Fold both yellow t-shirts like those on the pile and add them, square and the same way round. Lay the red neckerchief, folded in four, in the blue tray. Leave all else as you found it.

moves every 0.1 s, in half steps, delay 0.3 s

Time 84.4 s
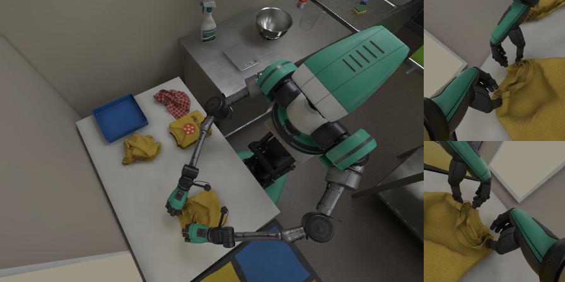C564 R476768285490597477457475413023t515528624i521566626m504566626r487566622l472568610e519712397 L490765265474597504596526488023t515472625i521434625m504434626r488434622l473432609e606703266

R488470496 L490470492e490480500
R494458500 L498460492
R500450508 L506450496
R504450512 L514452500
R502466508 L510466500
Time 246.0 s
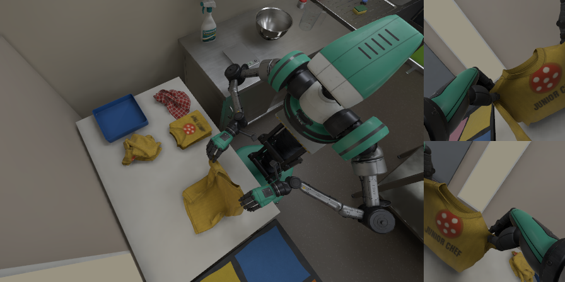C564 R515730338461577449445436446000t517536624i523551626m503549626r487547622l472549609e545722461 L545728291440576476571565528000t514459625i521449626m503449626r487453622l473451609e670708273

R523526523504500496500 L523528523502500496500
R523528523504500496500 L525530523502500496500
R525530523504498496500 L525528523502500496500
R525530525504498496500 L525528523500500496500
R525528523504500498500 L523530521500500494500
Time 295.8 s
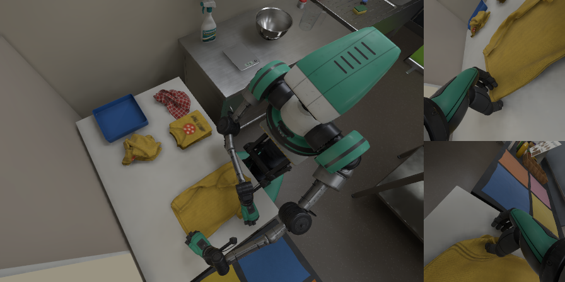C564 R563773284498600506546506411043t515518625i521576625m504576625r487577622l473579609e534732384 L498772252484598492565504424036t515479624i521428625m504428626r487427622l472425609e591710273

Rt500499499 L500506500i500499500
hold
Rt499499499i500501500
Lt500501500
hold
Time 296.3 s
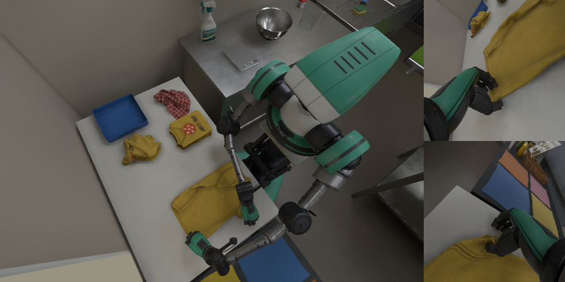C564 R563773284499600506546506411044t515517624i521576625m504576625r487577622l473579609e534733384 L498772252484598492565504424035t515478624i521428626m504428626r487427622l472425609e591710273

hold
R498506502
Rt500501500 Li500498500
Rt500501501
R500504500i500501501
hold
Rt500505500i500496500m500495500r500495500l500495500 Lt500495500i500505500m500505500r500505500l500506500
R498506502t500506500i500494500
R498504504m500495500r500495500l500495500 L500506502t500495500i500505500m500506500r500505500l501505500
R496504506t500505500i500494500m500495500r500495500l500495500 L498504504t500496500i500505500m500506500r500505500l501505500
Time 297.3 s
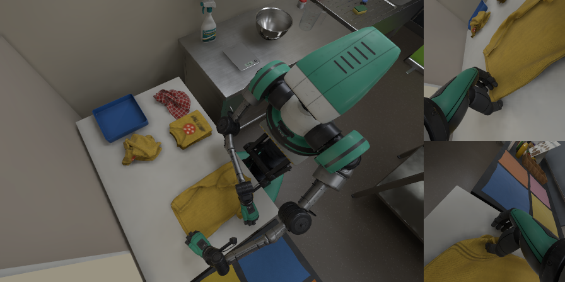C564 R563773284499600506546506411043t515518625i521576626m504576625r487576622l473578609e534733384 L498772252484598492565504424035t515478624i521428625m504428626r487428622l472425609e591710273

R496502506t500505500i500494500m500495500r500495500l500495500 L498504504t500496500i500505500m500506500r500505500l500505500
R496502506t500505500i500494500m500495500r500495500l500495500 L496504504t500496500i500505500m500506500r500505500l500505500
R496502506t500505500i500494500m500495500r500495500l500495500 Lt500496500i500505500m500506500r500505500l500505500
R496502506t500506500i500494500m500495500r500495500l500495500 L498506502t500496500i500505500m500506500r500505500l500505500
R496502506t500505500i500494500m500495500r500495500l500495500 L498506504t500495500i500506500m500506500r500505500l500505500
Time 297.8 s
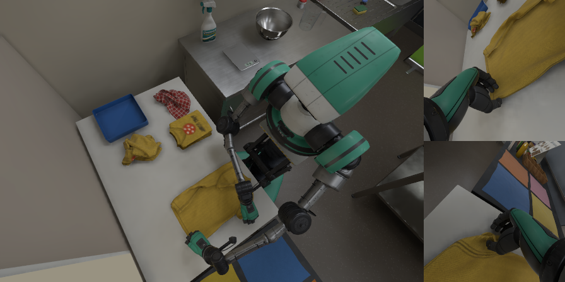C564 R562773285499600506546506411026t515526625i521567626m504567625r487567622l473569609e533733385 L497772253484598492565504424019t515471624i521436625m504438626r487437622l472435609e591710273

R498502506t500506500i500494500m500495500r500495500l500495500 L496504504t500495500i500506500m500506500r500505500l500505500
R498504506t500506500i500493500m500495500r500495500l500495500 L496504504t500495500i500506500m500506500r500506500l500505500
R496502506t500506500i500493500m500495500r500495500l500495500 L498506504t500495500i500506500m500506500r500506500l500505500
R496502506t500507499i500493499m500495500r500495500l500495500 L498506504t500494499i500507499m500505499r500506500l500505500
R496504506t500507499i500492498m500495500r500495500l500495500 L498506504t500493500i500507499r500505500l500505500
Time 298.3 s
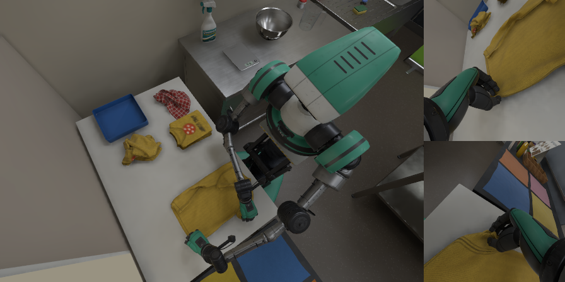C564 R562773287499600506546506411012t515532625i521558626m504560625r487560622l473562609e533733387 L496772254484598492565505424006t515465625i521442626m504447626r487444622l472442609e590710274

R496504506t501507499m500495500r500494500l500495500 L498506504t500494500m500502499
R496502506t501502499i500496499m500495500r500494500l500495500 Lt501484495i499509497m500505498l501502500
R496502506m500494499r500495500l500495500 L500504502t503471488i498515494m501508496
R496502504t501511497i499493497m500498498 Lt505463481i498519491m501510494
R496502502t502524492i498487495m500496497
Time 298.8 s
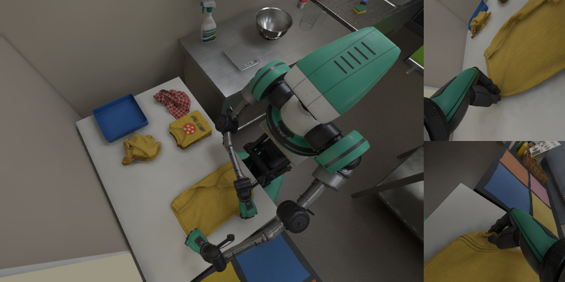C564 R561773288499600506546506411000t514537625i522552626m504552626r487551622l472553609e532734388 L495772255484598492565504424000t514463626i521450625m504452626r487452622l472450609e590710274

Rt504534485i497481492m501493496 Lt505471484
Rt505535482i497479490m501491495 L502504500
Ri497479490
Rt505535483
hold
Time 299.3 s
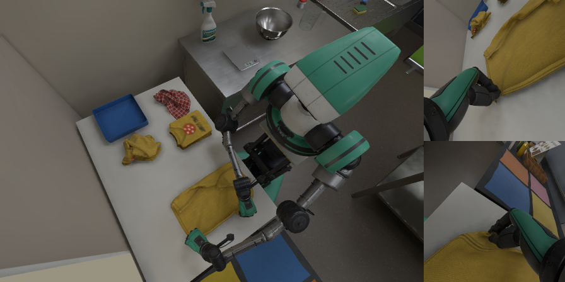C564 R561773289499600506546506411000t514539625i523551626m505551625r487547622l472549609e532734389 L495772255484598492565504424000t515455623i521450625m506454625r487453622l473451609e590710274

hold
R498500502498500500500 L500504500
R496496502 L500500502
R496490504498500498500 L500496504498500498500
R494484504496500498500 L500494504
R494482506494500498500 L500490504498500498500
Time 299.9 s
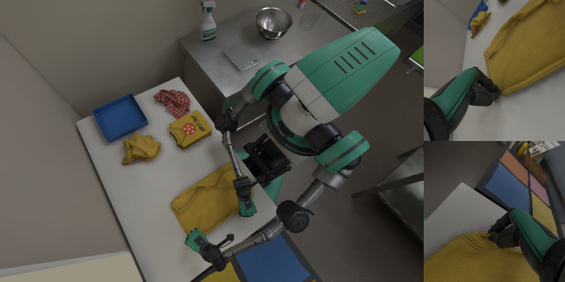C564 R560773289499600506546506411000t514540625i522552626m505552626r487547622l472549609e532734390 L495772256484598492565504424000t515455623i521450626m506454625r487453622l473451609e590710274

R496484506496500498500 L500488504498500498500
R498486504496500498500 L498488504498500498500
R496488504 L500492504498500498500
R498490504498500498500 L500494504
R498492502498500498500 L500496502
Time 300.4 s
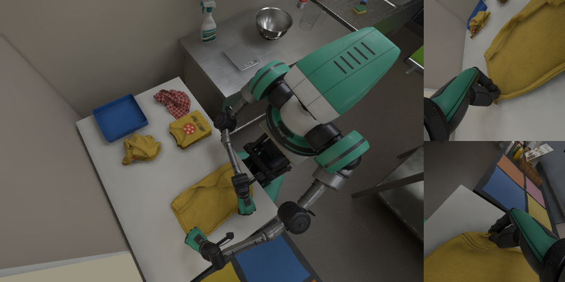C564 R559769290500600502546502411000t514540625i522552626m505552626r487547622l472549609e530734392 L495770256486598490565502424000t515455623i521450626m506454625r487453622l473451609e591710273

hold
Lt501494498i499505498m498499499r500497500l500496500
hold
Lt501493497r500497500
Lm499500499
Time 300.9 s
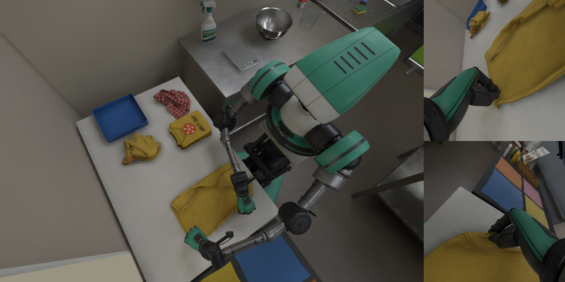C564 R558767291501600500545500411000t514540625i522552626m505552626r487547622l472549609e530734393 L495769257487598489565501424000t515455623i521449626m506453625r487452622l473450609e591710273

Lt501496498i500504498m500499499
Lt501501499i500502499m500498500
Lt501500499
R500496500 L502498500t500502500i500501500m499497501r500498500l499499500
R500494502 L504494498t500511501i501491501m499491501r500492500l499492501
R498488506 L506492496t500521502i501483502m499481502r500481500l499481501
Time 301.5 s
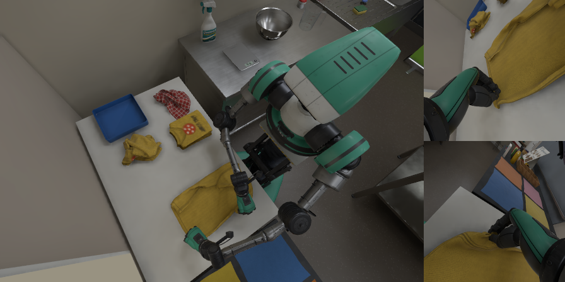C564 R558767291501600500545500411000t514540625i522552626m505552626r487547622l472549609e530734393 L495769257486598489565501424000t514456623i522448626m504450624r487449622l473447609e591710273

R496484508 L506488496t501523501i500477500m501480501r500479500l501479500
R494482510 L508488498i499484499m501488499
R494482512 L508488496m501492499r500493500l501493499
R494484512 L510490496t500502500
R494484512 L510490496
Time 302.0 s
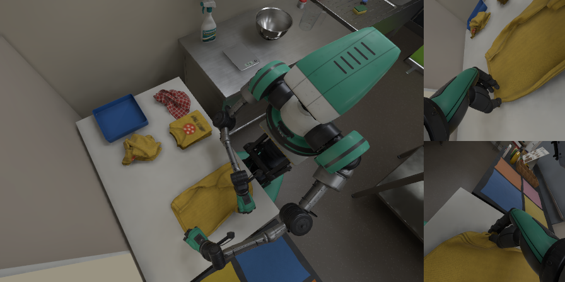C564 R558765292501600500546500411000t514540625i522552626m505552626r487547622l472549609e529733394 L496767256486598489565501424035t514479624i522429627m503430626r487429622l472426610e593710271

R492486512 L510492498500500498500t500499501i499501500
R492488512 L508492496t500499500
R492490514 L508494496502500500500m500501500
R493488516 L508494496504500500500
R491490516 L510496498504500500500
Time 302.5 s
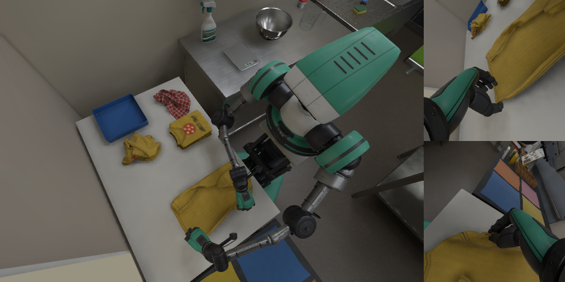C564 R556761295501600500545500411000t514540625i522552626m505552626r487547622l472549609e527733397 L499765255487599489565500424043t515482625i521425626m504424626r487425622l473422609e596710270

R489490516 L510496498
R491492516 L510498498504500500500
R492494514 L508496498
R492496512 L506498498
R494496510 L504498498502500500500
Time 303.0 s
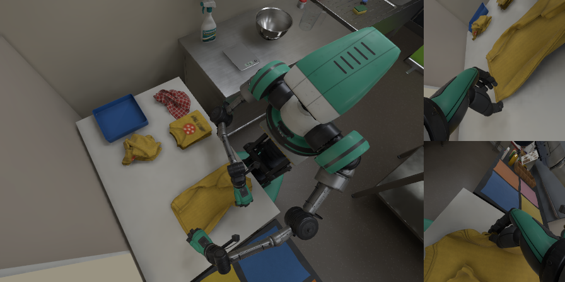C564 R553758299501600500545499411000t514540625i522552626m505552626r487547622l472549609e525732400 L501763254487599491565502424042t515482624i521425626m504425625r487425622l473422609e598711268

R496498508
hold
hold
hold
hold
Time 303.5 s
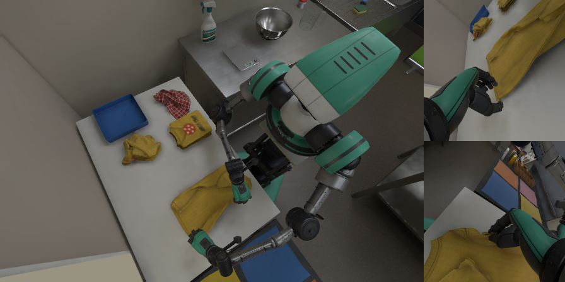C564 R552757302501600500545500411000t514540625i522552626m505552626r487547622l472549609e524732402 L502763254487599494565504424042t515482624i521425626m504425625r487425622l473422609e598711268

hold
hold
R496500506
R492500512
R487504520
R485506525
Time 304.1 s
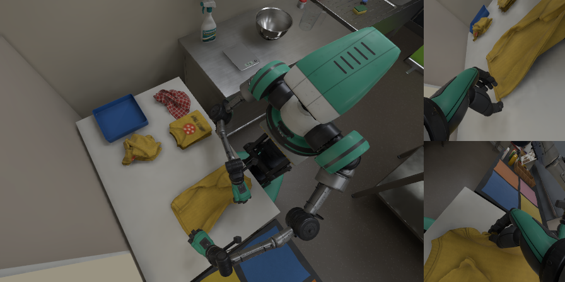C564 R552757302501600500545500411000t514540625i522552626m505552626r487547622l472549609e524732402 L502763254487599494565504424042t515482624i521425626m504425625r487425622l473422609e598711268

R483508527
R485510527
R485512527 L502500500
R485514525
R485514523
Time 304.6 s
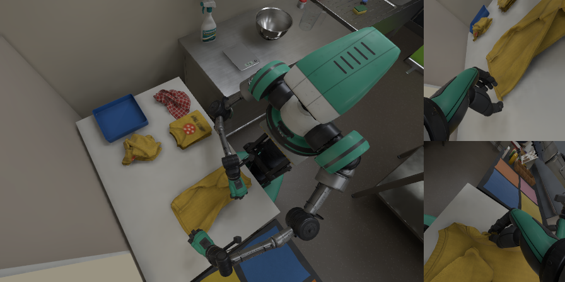C564 R547759308501600500545499411000t514540625i522552626m505552626r487547622l472549609e523732410 L502763254487599494565504424042t515482624i521425626m504425625r487425622l473422609e598711268

R485516523
R489518520
R491518518
R492514512
R494510508
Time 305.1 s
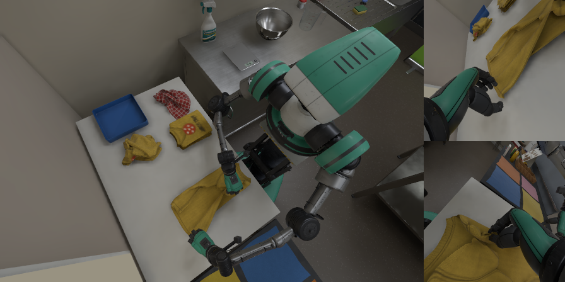C564 R543764314501600500545499411000t514540625i522552626m505552626r487547622l472549609e523732417 L502763254487599494565504424042t515482624i521425626m504425625r487425622l473422609e598711268

hold
hold
hold
hold
hold
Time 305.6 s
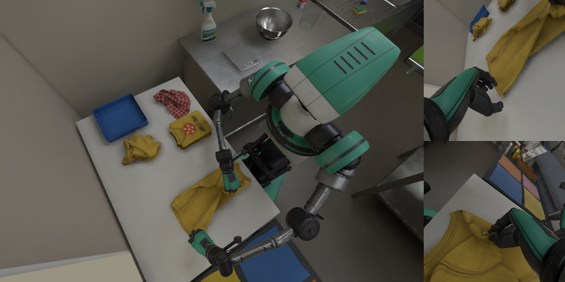C564 R542766316501600500545500411000t514540625i522552626m505552626r487547622l472549609e523733419 L502763254487599494565504424042t515482624i521425626m504425625r487425622l473422609e598711268

L502500502504496502500
L502500506508494506500
L504502508514492510500
L504504508518490511500
L504508508518488511500
L504510510518488511500
R500500502 L504514510518488513500
L502514508516488513500
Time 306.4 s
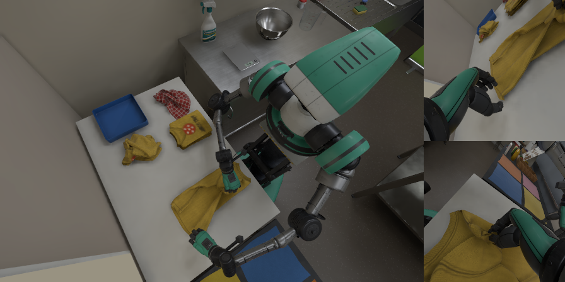C564 R542766316501600500545500411000t514540625i522552626m505552626r487547622l472549609e523733419 L503764255481598502569514429042t515482624i521425626m504425625r487425622l473422609e602714268

L500516508514490512500
L500516508510492510500
L500514506508494506500
L500508502504496504500
L500504502
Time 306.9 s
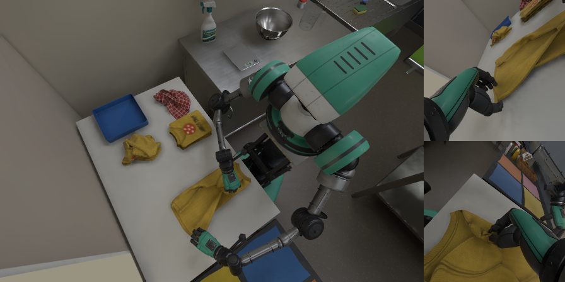C564 R542766316501600500545500411000t514540625i522552626m505552626r487547622l472549609e523733419 L503767258469594515573534441042t515482624i521425626m504425625r487425622l473422609e609722270

hold
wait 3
L500500500
L500502500
L500502502
hold
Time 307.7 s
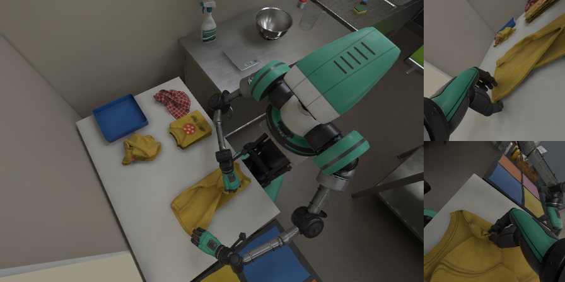C564 R542766316501600500545500411000t514540625i522552626m505552626r487547622l472549609e523733419 L503769259466593517574537444042t515482624i521425626m504425625r487425622l473422609e609723270

L500502500
hold
hold
hold
L500502500
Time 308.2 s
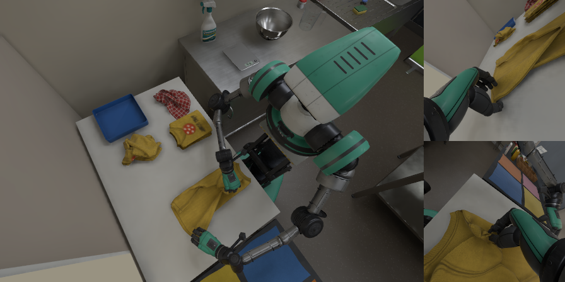C564 R542766316501600500545500411000t514540625i522552626m505552626r487547622l472549609e523733419 L502770259466593517574537444041t515481624i521425626m504425625r487425622l473422609e609723271

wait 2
L496500502502500502500t500501501
L494500504
L492502506
L490502508t501500500
L488502510
L488502510
L488502510
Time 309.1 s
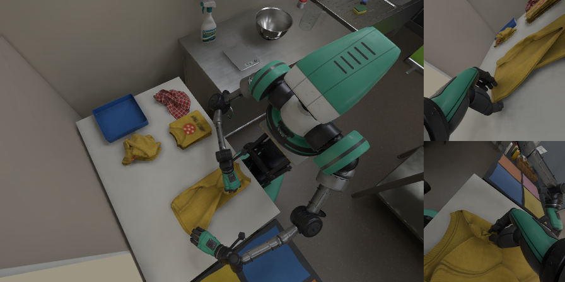C564 R542766316501600500545500411000t514540625i522552626m505552626r487547622l472549609e523733419 L501770260466592517574538444041t515481625i521425626m504425625r487425622l473422609e608723271

L490502508t500501500
L490500508
L492500506
L492500504502500500500
L496500504
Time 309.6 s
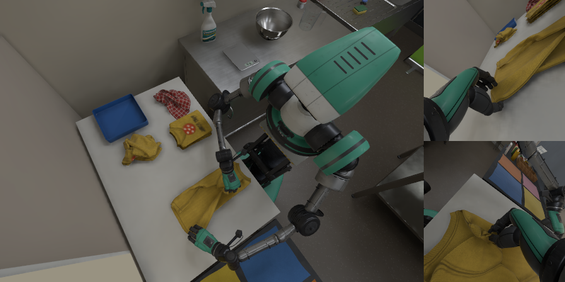C564 R542766316501600500545500411000t514540625i522552626m505552626r487547622l472549609e523733419 L498770262466592517574538444041t515481625i521425626m504425625r487425622l473422609e606723272

hold
L500502500
hold
hold
L498502500498500498500
L498502502494500494500
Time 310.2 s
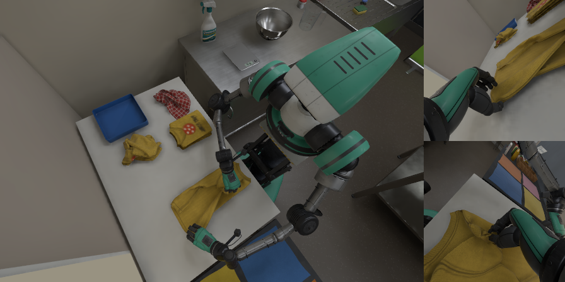C564 R542766316501600500545500411000t514540625i522552626m505552626r487547622l472549609e523733419 L497770263466592518574538444041t515481625i521425626m504425625r487425622l473422609e605723273

L496502502490500490500
L496504502490500486500
L496504504489500484500
L496504504487500484500t500502500
L496504504488500486500
L498502502490500488500
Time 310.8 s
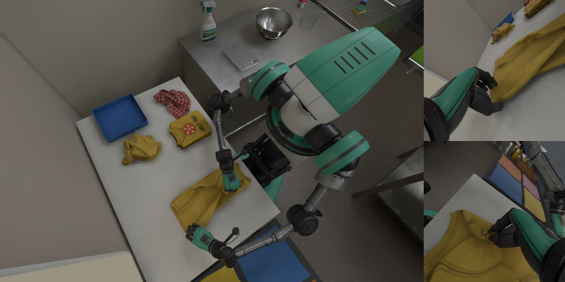C564 R542766316501600500545500411000t514540625i522552626m505552626r487547622l472549609e523733419 L497770263474596512577528442041t515481624i521425626m504425625r487425622l473422609e602721272

L498502502494500490500
L498500502496500494500
hold
L500500500498500498500
Lt500499500
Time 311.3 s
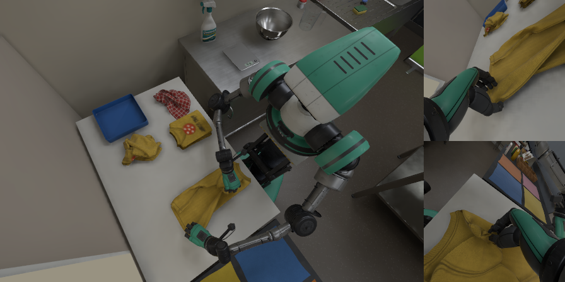C564 R542766316501600500545500411000t514540625i522552626m505552626r487547622l472549609e523733419 L497771263485599503579514440042t515482624i521425626m504425625r487425622l473422609e599718272

L500500500500500500500
Lt500497500i500505500m500503500r500504500l500502500
L502500500t500495500i500507500m500505500r500506500l500504500
Lt500495500i500507500m500505500r500506500l500505500
L504500498t500495500i500507500m500505500r500506500l500505500
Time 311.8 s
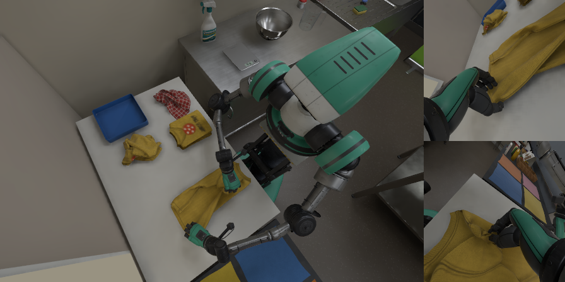C564 R542766316501600500545500411000t514540625i522552626m505552626r487547622l472549609e523733419 L496771263486599502579513440040t515481624i521426626m504426625r487426622l473423609e599718272

Lt500495500i500507500m500505500r500506500l500505500
L504500498t500495500i500507500m500506500r500506500l500505500
Lt500495500i500508500m500506500r500506500l500505500
L504500498t500495500i500508499m500506500r500506500l500505500
Lt500495500i500508499m500506500r500506500l500505500
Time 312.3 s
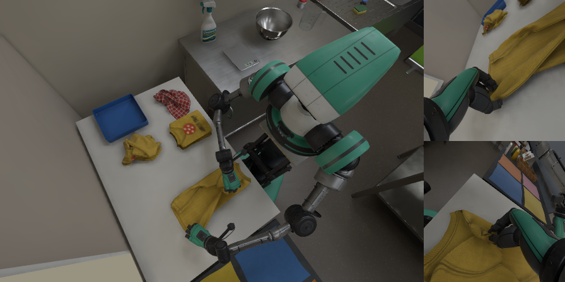C564 R542766316501600500545500411000t514540625i522552626m505552626r487547622l472549609e523733419 L497771263486599502579513440024t515474625i521437626m504434626r487435622l472430609e600718272

L504500498t500495500i500507500m500506500r500506500l500505500
Lt500495500i500506500m500506500r500506499l500505500
L504500496t500494500i500506499m500506500r500506499l500505500
Lt500494499m500506499r500506500l500506500
L504500498t500492499m500506499r500505500l500506500
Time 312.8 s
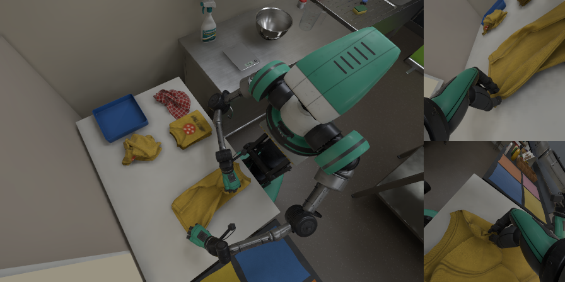C564 R542766316501600500545500411000t514540625i522552626m505552626r487547622l472549609e523733419 L498772263486599502579513440007t515467625i521448626m504444626r487445622l472438609e601718271

L504500498t500495499i500503499m500502499l500507500
Lt501483494i499510496m501504497l501506500
L502500498t502471488i498517493m501508496
Lt503464483i497522490m501510495
Lt503465483
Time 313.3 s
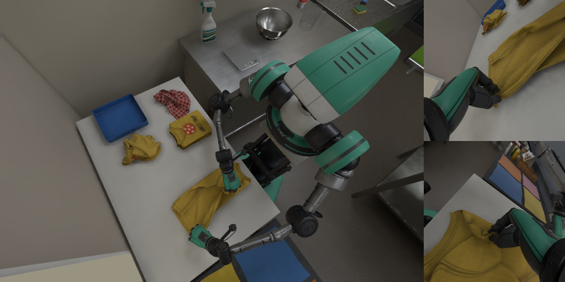C564 R542766316501600500545500411000t514540625i522552626m505552626r487547622l472549609e523733419 L499772262486599502579513440002t516465625i521448626m504448626r487452621l472449610e601718271

Lm501510495
Lt503464483
Li496521490m500510495
hold
hold
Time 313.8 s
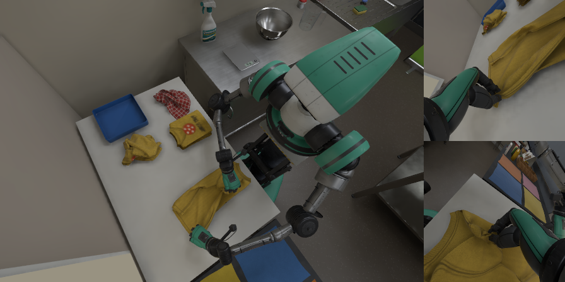C564 R542766316501600500545500411000t514540625i522552626m505552626r487547622l472549609e523733419 L499772262486599502579513440000t517464625i523449626m505449626r487452621l473451609e601718271

hold
hold
L500502500
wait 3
L496498500498504500500
L492492500496506498500
L488486500494508496500
L488482502494512496500
L486484504492514496500
L484488507492514496500
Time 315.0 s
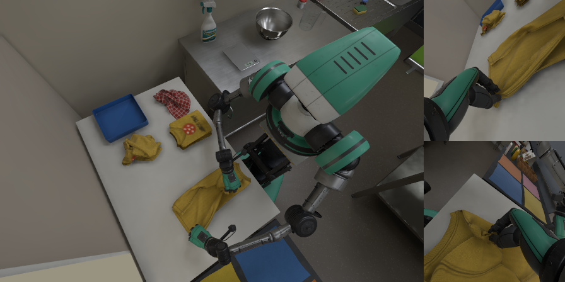C564 R542766316501600500545500411000t514540625i522552626m505552626r487547622l472549609e523733419 L498770262487599500577510437000t517464625i522448626m505449626r487452621l473451609e599717271

L484494509492512496500
L484498511490510496500
L484500513488510496500
L484498515488512496500
L486498514490510496500
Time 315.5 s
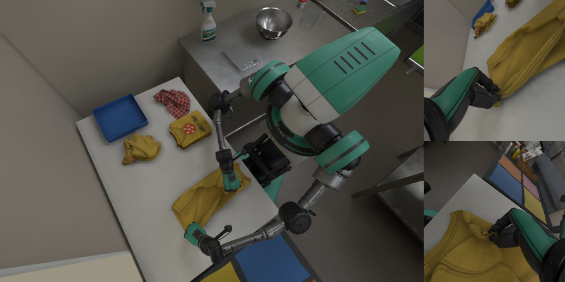C564 R542766316501600500545500411000t514540625i522552626m505552626r487547622l472549609e523733419 L494768263490599495570504429000t517464625i522448626m505449626r487452621l473451609e592713273

L486498514492508498500
L490500510494506498500
L492500508494504498500
hold
hold
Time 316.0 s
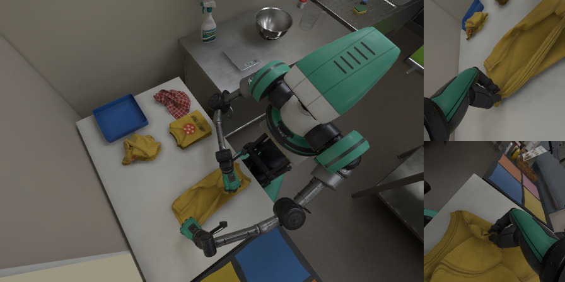C564 R542766316501600500545500411000t514540625i522552626m505552626r487547622l472549609e523733419 L490768266492599486563495423000t517464625i522449626m505449626r487452621l473451609e585709278

hold
L502498500t502469486i497518492m500507496r500498501l499498500
Lt500487494i499500499m499495499r499488501l497490501
L504500498t498509499i499483501m499484500r500478501l498478501
L504500496t498518500i499479499m500480500r500476501l501478500
L504498494t498521501i499481499m500484500r501487499
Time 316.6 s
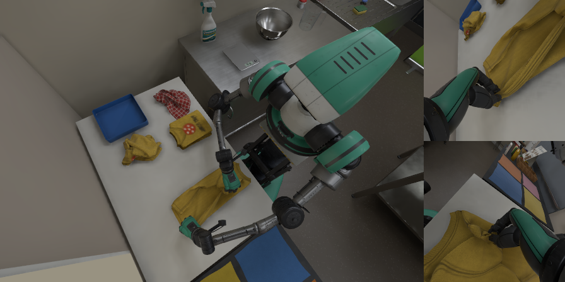C564 R542766316501600500545500411000t514540625i522552626m505552626r487547622l472549609e523733419 L490768267492599485563493423000t517464625i523448626m505449626r487451622l472449609e585709278

L504498494t499511500i499491499m500491500r501494499l502493499
L504498494t500503500
L504500496
L504498496t500499500i500501500
L506498496
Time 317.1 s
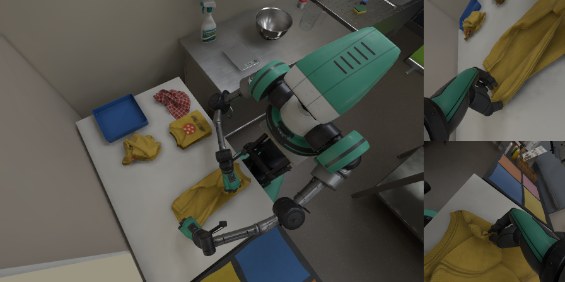C564 R542766316501600500545500411000t514540625i522552626m505552626r487547622l472549609e523733419 L491768266492599485563493423041t515481624i521425626m504426625r488426622l473425610e586709277

L506498496
L504500494
L504500494
L504498496
hold
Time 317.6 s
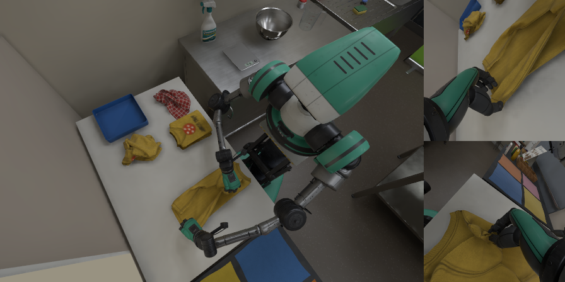C564 R542766316501600500545500411000t514540625i522552626m505552626r487547622l472549609e523733419 L492768264492599485563493423040t515481624i521426626m504426625r488426622l473424610e587709276

hold
hold
L506498496506500504500
L514498490512500508500
L522498485516498511500
